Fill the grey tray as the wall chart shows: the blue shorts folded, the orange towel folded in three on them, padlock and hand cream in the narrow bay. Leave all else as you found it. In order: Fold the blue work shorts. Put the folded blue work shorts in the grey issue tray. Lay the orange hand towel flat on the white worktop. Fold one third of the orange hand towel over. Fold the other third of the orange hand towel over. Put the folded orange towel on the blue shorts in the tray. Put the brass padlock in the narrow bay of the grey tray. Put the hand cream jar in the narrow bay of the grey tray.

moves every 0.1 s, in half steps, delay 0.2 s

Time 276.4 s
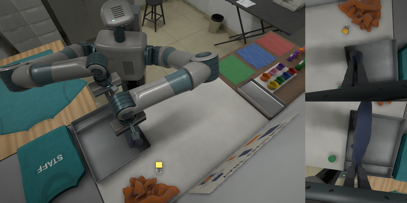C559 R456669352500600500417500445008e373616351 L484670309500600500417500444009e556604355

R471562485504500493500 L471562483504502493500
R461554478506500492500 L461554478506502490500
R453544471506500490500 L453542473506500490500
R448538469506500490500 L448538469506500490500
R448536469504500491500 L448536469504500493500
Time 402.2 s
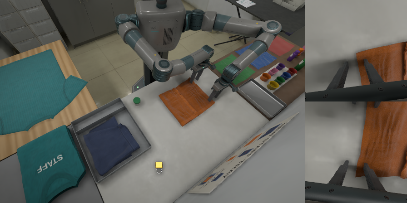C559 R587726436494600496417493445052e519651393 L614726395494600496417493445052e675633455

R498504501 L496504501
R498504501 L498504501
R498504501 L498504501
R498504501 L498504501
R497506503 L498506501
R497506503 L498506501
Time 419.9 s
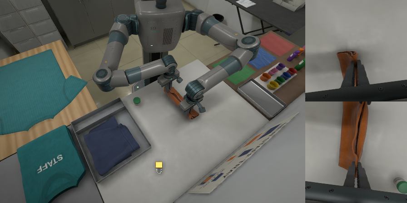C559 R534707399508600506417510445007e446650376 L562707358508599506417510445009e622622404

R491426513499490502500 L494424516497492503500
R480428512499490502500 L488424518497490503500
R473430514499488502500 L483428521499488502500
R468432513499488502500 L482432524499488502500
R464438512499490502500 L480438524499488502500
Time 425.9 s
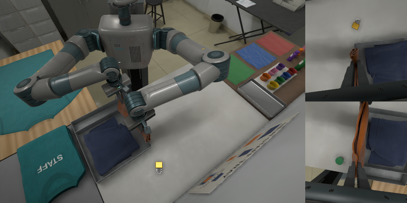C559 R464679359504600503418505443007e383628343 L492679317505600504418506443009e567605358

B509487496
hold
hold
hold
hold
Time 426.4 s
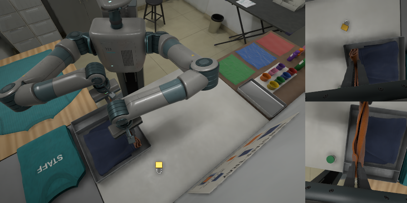C559 R454679353504600503417505444007e371628337 L482679311505600503417506444009e555605348

L498500499500500500500
hold
hold
hold
hold
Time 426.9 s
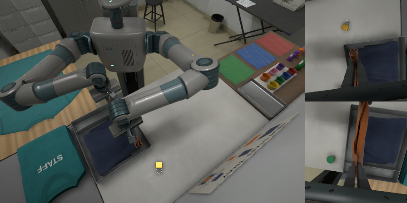C559 R454679353504600503417505445007e370628337 L482679311504600503417506444009e555605348

hold
hold
L499498502500498500500
hold
hold
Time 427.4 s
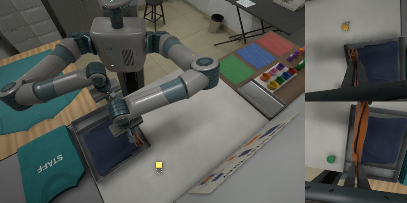C559 R454679353504600503417505444007e370628337 L482679311504600503417505444009e555605348

L501498502
hold
L501498502498502501500
hold
hold
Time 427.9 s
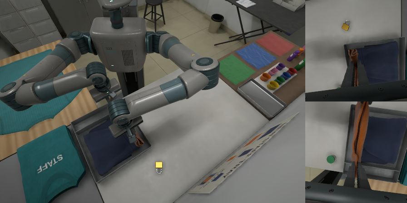C559 R454679353504600503417505444007e371628337 L482679311504600503418506443009e555605348

hold
hold
L501498502500502500500
hold
hold
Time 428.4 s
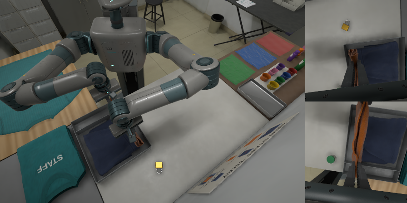C559 R454679353504600503417505444007e371628337 L482679311504600503418505443009e555605348

hold
hold
hold
hold
hold
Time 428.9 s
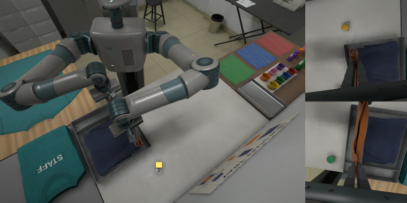C559 R454679353504600503417505444007e371628337 L482679311504600503417505444009e555605348

hold
hold
hold
hold
hold
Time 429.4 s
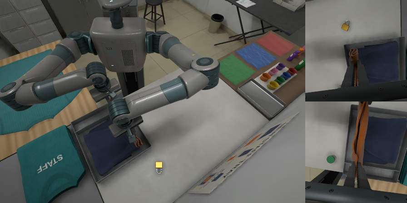C559 R454679353504600503417505444007e371628337 L482679311504600503417505444009e555605348

hold
hold
hold
R496502499 L496504499
R493508496 L493510496
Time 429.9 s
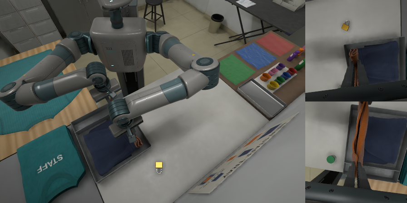C559 R454679353504600503417505444007e371628337 L482679311504600503417505444009e555605348

R487516491501500498500 L487522489501502498500
R484524486503500495500 L481530484
R477530484503502495500 L476538482503502495500
R472534481503502495500 L472540481501502496500
R470538481505502495500 L472542481503502495500
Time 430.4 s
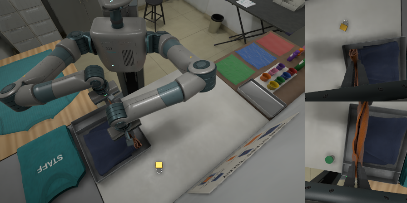C559 R452682351505600504417507444007e368631337 L480683309506600504417507444009e552607346

R469540479504500493500 L472542481503502495500
R469540479504500493500 L472542481503502495500
R468540480504500493500 L470540481501502496500
R467538478504500493500 L470540481501502496500
R465538478504500493500 L470536481501500496500
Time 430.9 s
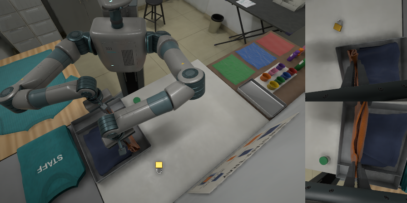C559 R446690346510599507417512445007e358640340 L474692305509599506417511445009e543612342

R465536478504500493500 L468534482503500495500
R463536479 L468532480
R465536478505502495500 L468532480501502496500
R465536478505502495500 L468532480501502496500
R465538478504500493500 L470534481
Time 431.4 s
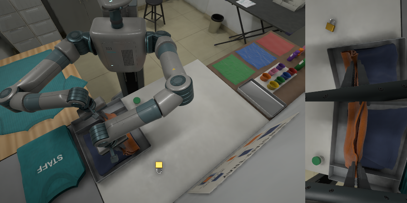C559 R439698341515598510418518445007e348648345 L467699300512599508418514445009e533618338

R465538478504500493500 L469534479503500495500
R465538478504500493500 L470534481
R467538478504500493500 L469534479503500495500
R468538480504500493500e466524528 L470534481
R468538480504500493500e468522527 L470534481
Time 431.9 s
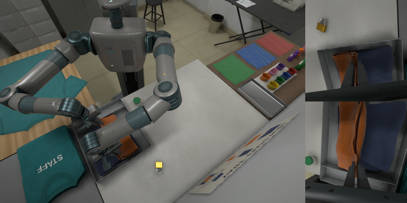C559 R431706337519597513419523446007e339655351 L460707296514599509418517445009e522624336

R468540480 L470534481501500496500
R468540480503500495500 L472536483
R470538481503500495500 L473534485
R472534483 L477530485501500498500
R480528487503500497500 L482524488
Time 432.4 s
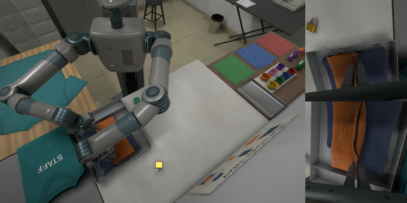C559 R424715332523596516420528447007e333659356 L454714291516598511418520446009e511631335

R485520492501500498500 L487518491
R493512496 L493510496
hold
hold
L502498501
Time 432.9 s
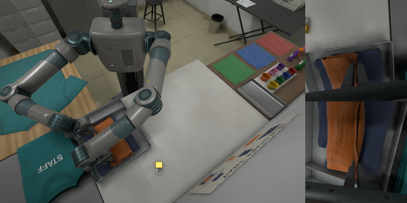C559 R420720329525595517421531447007e330663360 L450719289517598511419521446009e503636336

hold
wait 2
R498498499499500502539 L498498499500500500537
R493496498497500505500 L493496496499500502500
R490494494494500508500 L488496493
R490494494492500510500 L488494493497500505500
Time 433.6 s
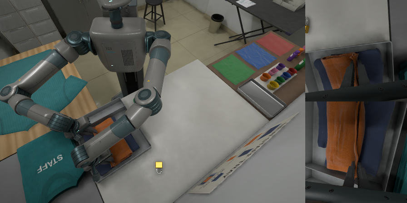C559 R420720329525595517421530447022e330663360 L450719289517598511419520446025e503636336

R490494492491500513500 L486494494497500505500
R490494492491500513500 L488494493496500507500
R493496496494500510500 L491496496
hold
R501498502499500502500
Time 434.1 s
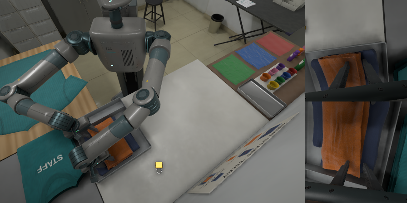C559 R418719327518598512419522446046e331661359 L447718287514599510418517445046e501637336

hold
hold
hold
hold
R502498501
R504498501 L503498503
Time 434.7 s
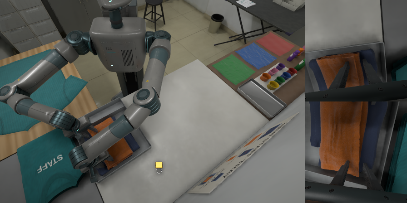C559 R417719327516598511418519446046e331660358 L446718287513599509418516445046e501637336

hold
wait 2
R501484502 L503484503498500501500
R501468502499500502500 L503470503
R501446502497500505500 L504450501497502505500e511466501
R498432501496500507500 L511438501496502507500e525458499
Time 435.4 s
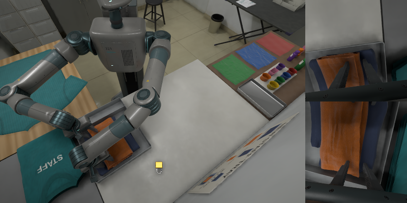C559 R417718327516598511418519446046e331660358 L446718287513599509418516445046e502636336

R487424491494506510500 L533434499496510507500
R474424480494512510500 L556440499496518507500
R461434469494516510500 L580452497496522507500
R453446463494514510500 L593464498498522507500
R447458458494514510500 L599474498498520507500
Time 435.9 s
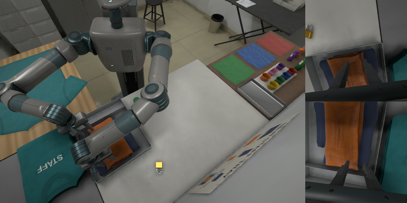C559 R415705325511599507415513449046e332653356 L452706286509599505414510450046e510627336

R445464457494514510500 L601482499498520507500
R445468457496514507500e491472506 L604490501497520505500
R445470457498516507500 L606494500499522504500
R445472457497516505500 L604498503499522504500
R445476457497516505500 L604500501501522504500
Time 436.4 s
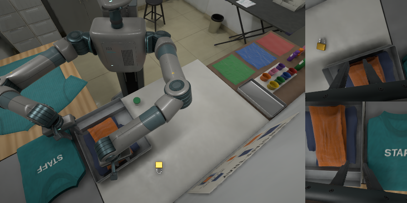C559 R403697316506600503410506457046e329646358 L472702285505600501407505463046e533623337

R444478455497516505500 L604504501499522502500e582502521
R444480455499518504500 L604506501501522502500
R444482455499518504500 L604508503499524502500
R442482456499518504500 L604512503501524504500
R442482456497520505500 L602518503499526504500
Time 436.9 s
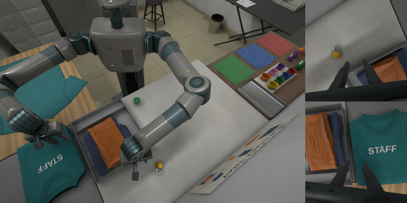C559 R392692307503600502405503468046e327643360 L493702285503600500402503479046e552623342

R442482456497520505500 L598524502499526504500
R450484462497518505500 L582538503499524502500
R461488469499514502500 L561550502501518502500
R474490480498510501500 L538554502500512500500
R482494488 L523546500
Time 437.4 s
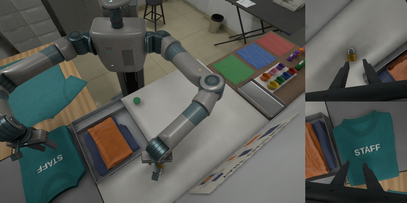C559 R380689297500600501402501481046e326641361 L513708285500600500400500497046e569627348

R491496496498504501500 L511528503
L505512503
hold
hold
hold
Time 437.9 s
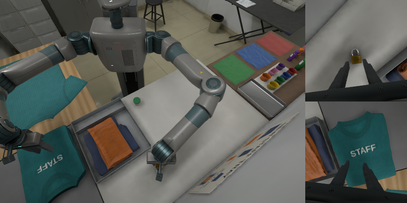C559 R377689295500600500401500485046e326640361 L517715285500600500400500501046e572632349

hold
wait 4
L498504501500500500514
L500510500
L500518500
L501526502500502500500
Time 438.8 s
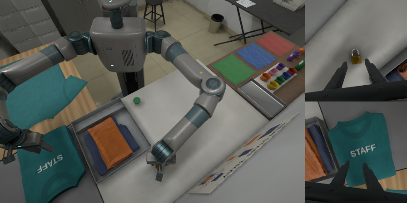C559 R377689295500600500401500485046e326640361 L516716285500600500400500500060e572632349

L501532502
L501536502
L501534502e490518492
L501532502e490518492
L501526502e490516492
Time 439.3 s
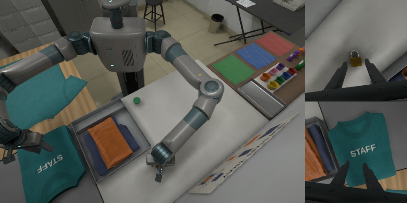C559 R377689295500600500401500485046e326640361 L516722284500600500400500501060e571635348

L501520502e490514492
R501498502 L501512502
hold
hold
hold
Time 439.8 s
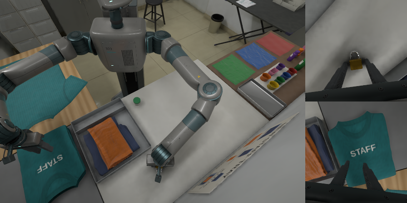C559 R377689295500600500401500485046e326640361 L516727284500600500400500501060e570638347

L502498501500500500493
hold
hold
L501498502500500500493
hold
L501498502500500500493
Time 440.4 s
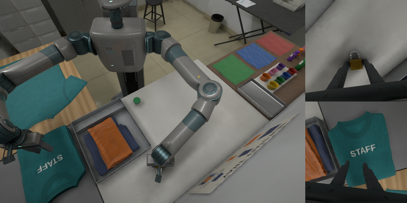C559 R377689295500600500401500485046e326640361 L516727284500600500400500501046e570638347

hold
L501498502500500500493
hold
L501498502500500500493
hold
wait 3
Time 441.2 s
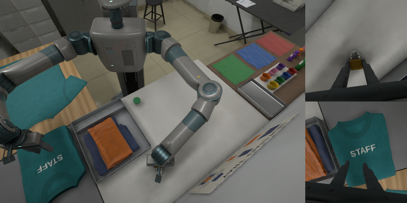C559 R377689295500600500401500485046e326640361 L516727284500600500400500501040e570638347

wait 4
L499482502
L499466502
L497440503498498501500
L491422506498494501500
L476410517498486501500
L455408527500480500500
L434418539500476500500
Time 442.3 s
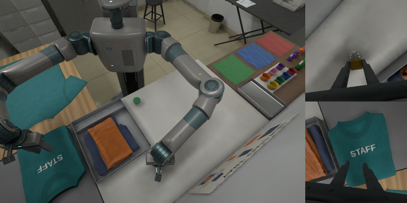C559 R377689295500600500401500485046e326640361 L515718284500600499400500499040e571634348

L420434549502474499500e464452489
L410454558500474500500e461464486
L407470563500474500500e458472484
L406482567501474502500e458480484
L407488569501476502500
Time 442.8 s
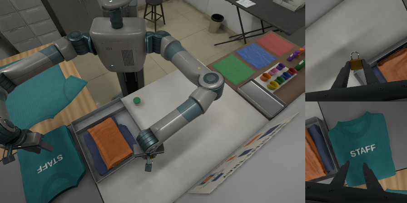C559 R377689295500600500401500485046e326640361 L501704293501600499402500482040e567624347

L408492573501476502500
L408494575500476500500
L409496577500476500500
L411496576501478502500
L412496580501478502500e439484483
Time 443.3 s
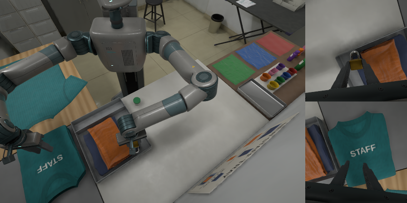C559 R377689295500600500401500485046e326640361 L482702307501600499406500465040e558619345

L414496581501478502500e438482486
L417496585501480502500e434482487
L421498584501482502500e432486487
L427502582502486501500
L436504576502490499500
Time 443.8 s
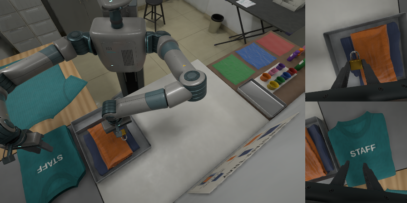C559 R377689295500600500401500485046e326640361 L463702324500600499413500451040e546615342

L449504564500494500500
L462502550500496500500
L479500531
L492500517501498502500
hold
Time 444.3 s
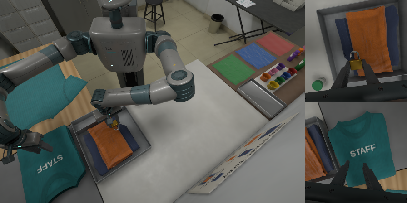C559 R377689295500600500401500485046e326640361 L451703337501600499416500445040e534613340

L502498501
hold
hold
B497498500
B486493500
B472486500
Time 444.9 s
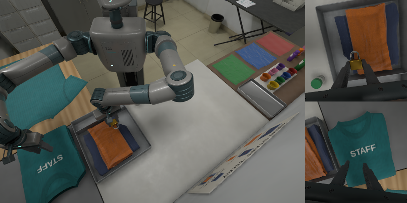C559 R377689295500600500401500485046e326640361 L451703338500600500417500445040e533613340

B458479500
B450474499
B447473499
B451475500
B460479500
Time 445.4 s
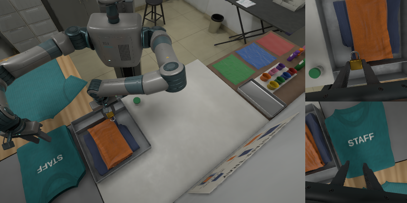C559 R369688310500600500401500485046e317640376 L443703353500600500416499445040e525613355

B473486500
B487494500
hold
hold
hold
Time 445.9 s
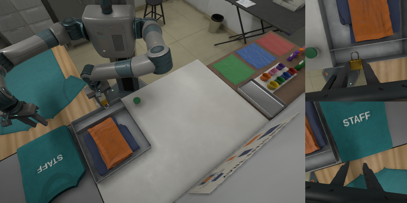C559 R358688329501600499401500485046e308640394 L432703371500600499416500445040e515613372

R498494507500500500500
hold
hold
hold
hold
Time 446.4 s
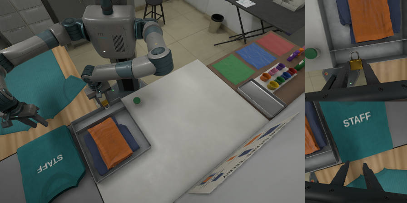C559 R359688328500600500401500485046e308640394 L433703371500600500416500445040e515613372

hold
hold
hold
L502508501
L502518501
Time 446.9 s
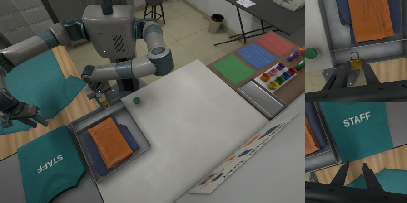C559 R359689328500600500401500485046e308640394 L433703370500600500416500445040e515613372

L502536501
L501548502
L501560504
L501566502
L503566503
